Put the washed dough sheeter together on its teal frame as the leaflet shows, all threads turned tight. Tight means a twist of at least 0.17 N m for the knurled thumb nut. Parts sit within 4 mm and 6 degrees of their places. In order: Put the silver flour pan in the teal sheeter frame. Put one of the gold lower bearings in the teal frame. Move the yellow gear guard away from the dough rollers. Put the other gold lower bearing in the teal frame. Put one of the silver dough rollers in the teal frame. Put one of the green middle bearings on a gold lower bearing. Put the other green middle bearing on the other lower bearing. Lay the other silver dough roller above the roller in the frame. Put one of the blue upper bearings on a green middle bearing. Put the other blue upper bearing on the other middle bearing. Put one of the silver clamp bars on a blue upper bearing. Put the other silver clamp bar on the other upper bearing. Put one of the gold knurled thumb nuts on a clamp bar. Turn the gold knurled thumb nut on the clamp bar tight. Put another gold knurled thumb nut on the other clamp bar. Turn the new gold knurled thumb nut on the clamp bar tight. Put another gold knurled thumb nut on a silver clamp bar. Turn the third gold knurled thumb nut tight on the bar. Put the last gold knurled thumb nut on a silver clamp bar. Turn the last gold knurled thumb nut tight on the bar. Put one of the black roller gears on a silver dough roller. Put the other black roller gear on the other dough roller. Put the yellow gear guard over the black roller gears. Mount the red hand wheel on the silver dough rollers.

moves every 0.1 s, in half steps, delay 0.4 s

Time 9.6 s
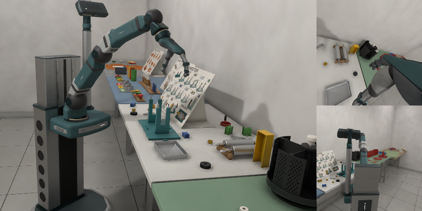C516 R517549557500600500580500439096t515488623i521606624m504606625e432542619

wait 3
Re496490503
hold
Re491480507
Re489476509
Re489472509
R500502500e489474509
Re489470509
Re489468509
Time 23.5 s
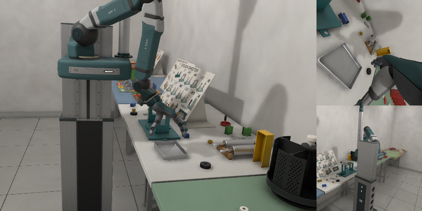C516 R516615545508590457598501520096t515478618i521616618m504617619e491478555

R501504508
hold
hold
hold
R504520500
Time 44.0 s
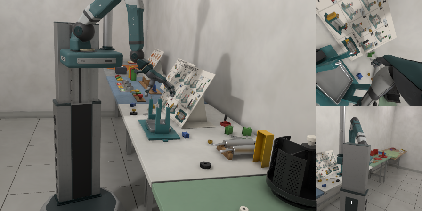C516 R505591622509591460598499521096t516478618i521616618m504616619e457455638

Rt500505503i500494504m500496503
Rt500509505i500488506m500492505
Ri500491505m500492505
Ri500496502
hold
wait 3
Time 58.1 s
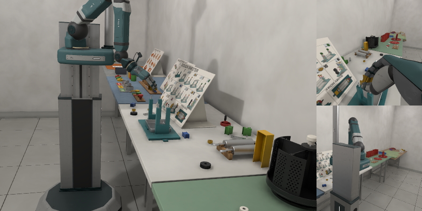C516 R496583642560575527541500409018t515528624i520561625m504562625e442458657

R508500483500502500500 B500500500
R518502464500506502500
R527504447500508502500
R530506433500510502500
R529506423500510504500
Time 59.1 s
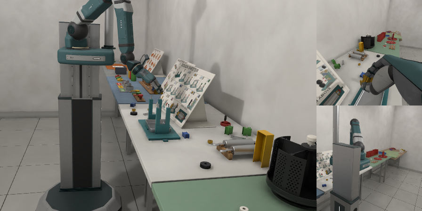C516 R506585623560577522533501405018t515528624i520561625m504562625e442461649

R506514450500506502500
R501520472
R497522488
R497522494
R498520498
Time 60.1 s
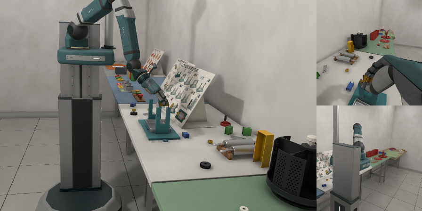C516 R511594602560578516524502403018t515528624i520561625m504562625e444472639

R500504498500500502500
R500508498500498504500
R500506498500498504500
R500504500
R498502500
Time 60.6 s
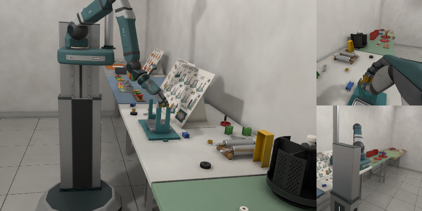C516 R511594601560579516524502403018t515528624i521561625m504561625e445472639

R500500498
R500500498
R500500502
hold
R498500502
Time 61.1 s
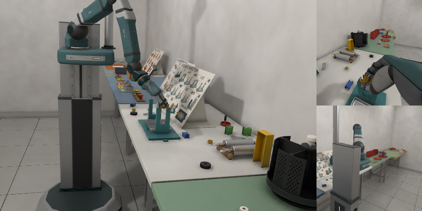C516 R511596601558580517525503403018t515528624i521561625m504561625e445473638

hold
R498500500
R498500498
R500500498
hold
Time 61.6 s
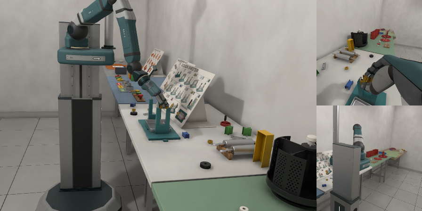C516 R511596601558580517525503403018t515528624i521561625m504561625e445473638

R502500502
R500502502
R498502500
R498502500
hold
hold
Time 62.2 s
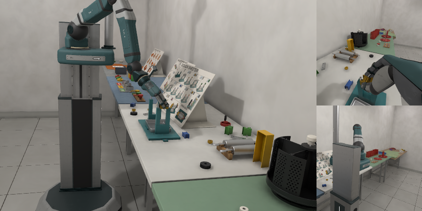C516 R511596601558580517525503403018t515528624i521561625m504561625e445474638

hold
R500510500
R500524500
R500540500
R498552500498500500500
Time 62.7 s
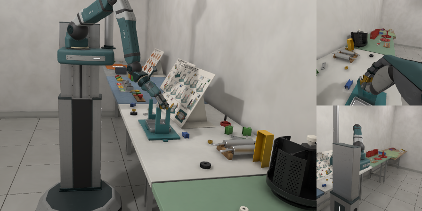C516 R511597601558580517525503403018t515528624i521561625m504561625e445474638

R498556500
R500552498
R498540500
R498526500
R500516500
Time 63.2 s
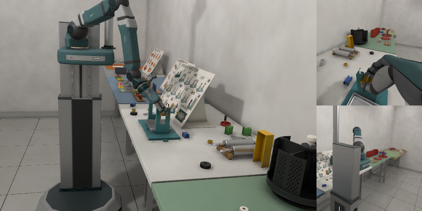C516 R511608601558580517525502403018t515528624i521561625m504561625e449484635

R500510500
R498506500
hold
R500502500
R500502500t501513497i500493498m500494497
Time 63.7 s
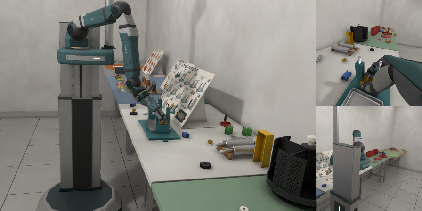C516 R511616601558580517525502403018t515528624i521561625m504561625e451490634

R498502500500500500500t500504499i500498499m500498499
Rt500499500i500501500m500501500
R500500500t500497500i500503500m500503500
Rt500496500i500505500m500505500
Rt501493500i500510500m500509500
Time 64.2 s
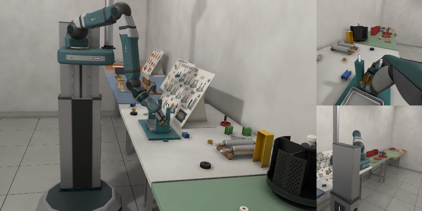C516 R511617601558580517525502403019t515528624i521561625m504562625e452491634

Rt501496500i500508500
Ri500504500
Rt500501500i500501500
hold
R500494500
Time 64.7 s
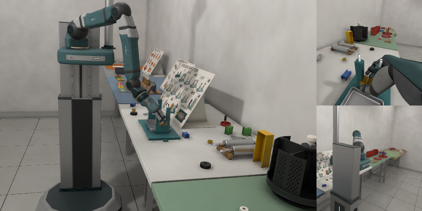C516 R511617601558580517525502403035t515521624i521571625m504570625e452491634

R500476500
R498456500
R498432500
R500414500t500494500i500506500m500506500
R502406498t500482500i500518500m500517500
R507406493500502498500i500516500m500516500
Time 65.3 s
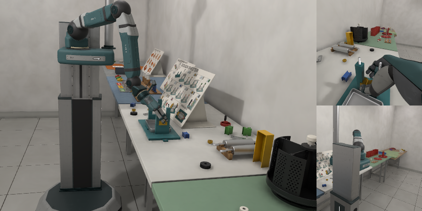C516 R511612601558580516525502403035t515522624i521572625m504572625e450487634

R520428468501506494500
R536454440501510492500
R546484423501512490500t500499500
R547504415501514488500
R541512410500514486500
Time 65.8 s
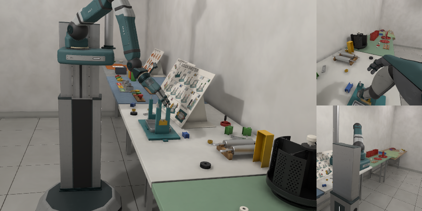C516 R513588598560578515523501403068t515505625i521588625m504588625e442469639

R537514408500514486500
R536514406500514486500
R534514405500514486500
R530514405498514486500
R526512404498514486500
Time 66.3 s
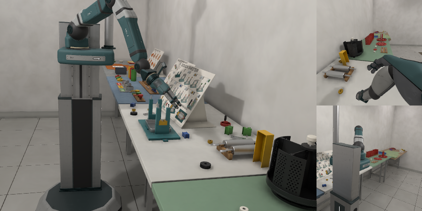C516 R526588575570571508511501401070t515504624i521589625m504589625e445481632

R521512408500512486500
R518512416499512488500
R512510433499508490500
R506506452499506492500
R499502472498504496500
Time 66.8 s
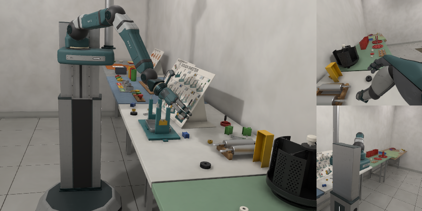C516 R535591550579562500499501400070t515504624i521589625m504589625e446500623

hold
hold
hold
hold
B506500504
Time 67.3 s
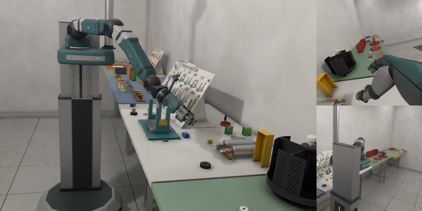C516 R537592539582558496494500400070t515504624i521589625m504589625e445511621

B516500511
B528500519
B539501526
R502504498 B548501533
B555502537
R502502500 B560502541
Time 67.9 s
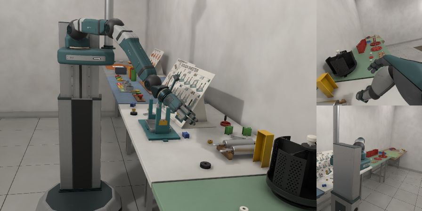C516 R541592538582557497496500400070t515504624i521589625m504589625e449511616

R502500500 B564502543
B565503544
B564503544
B561502540
B555502536
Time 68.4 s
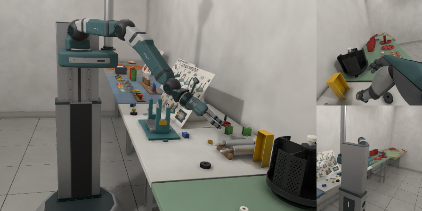C516 R569592533581558508510500401070t515504624i521589625m504589625e467511597

B548502533
B539501527
B529501519
B518501512
R496498500
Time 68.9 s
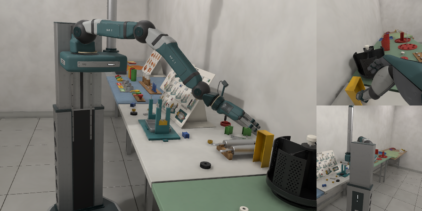C516 R601592532579558521526500403070t515504624i521589625m504589625e489511580

hold
hold
hold
hold
hold
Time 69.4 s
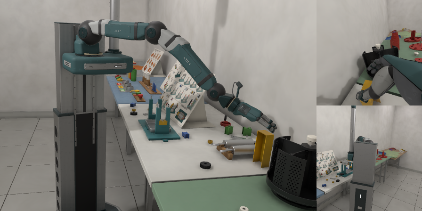C516 R611592532578558525530500405070t515504624i521589625m504589625e495512575

hold
R503516506500498500500
R509536511
R507544509
R502540502i500499500
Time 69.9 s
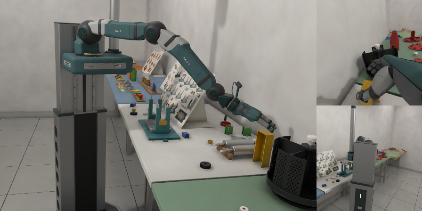C516 R611592532578558525531500405070t515504624i521589625m504589625e495512576

R498532500t500505500i500496500m500498500
R498524500t500501500i500499500m501500500
R500514500t500506500i500496500m500497500
R498510498t500499500i500501500m500499500
Rt500499500
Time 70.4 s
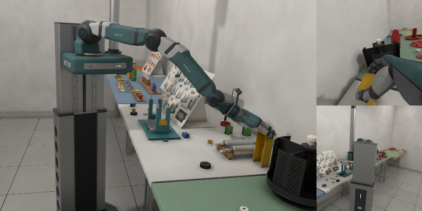C516 R612601534577558526532500405069t515504624i521588625m504589625e496522577

hold
Rt500504500i500495500m500495500
hold
Ri500495500m500495500
Rt500504500i500495500m500495500
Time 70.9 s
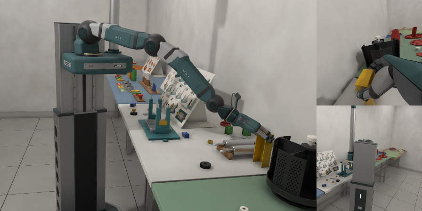C516 R612605534578558526531500405065t515507625i521587625m504587625e496525576

Rt500504500i500495500m500495500
R500500500t500500499i500499500m499500500
R500500502t500507500i500497500m500499500
Rt501513499i500494499m500497499
Rt501517499i500491499m501495499
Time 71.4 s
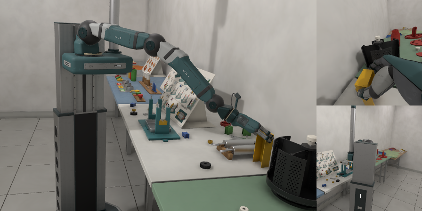C516 R612605534578558526531500405056t515510625i521581625m504581625e495525576

Ri499490499
Rt501517498i499489499m500493499
hold
hold
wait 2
R500500498
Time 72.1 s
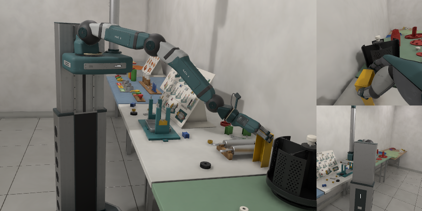C516 R612605534578558526532500405053t515512625i521580625m504580625e496524577

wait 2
R498500498
hold
R500496500
R500476502
R496452500
R475436491500502500500
R450436480500504502500
R425456473500508500500
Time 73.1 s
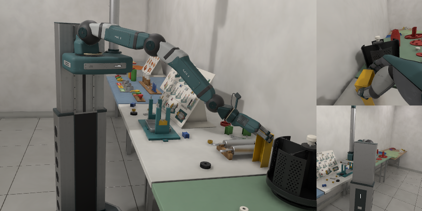C516 R612603534578558526531500405053t515512625i521580625m504580625e496522576

R407480469500510500500
R399496470500510502500t500517498i500489499
R397502471500512500500
R394504475500512500500
R392504477500512502500
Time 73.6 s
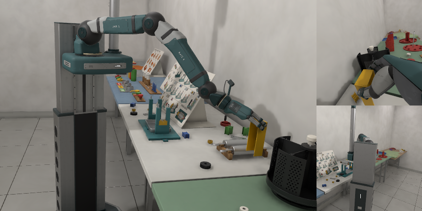C516 R596590528579558521526500403053t515512625i521580625m504580625e492499573

R392504481500512502500
R393504487502512500500
R392504491502512500500
R390506493500512500500
R392506497500512500500
